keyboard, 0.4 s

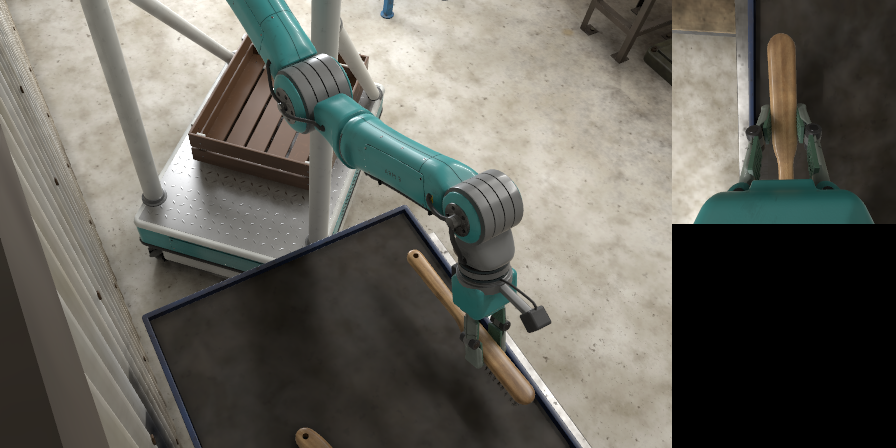R 241 836 375, 18 91 -36, -84 -5 -54, 29. Camera 1854, 3 82 57, 100 -4 0

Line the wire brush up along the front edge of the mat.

> d9 f27 s8 e4 x18
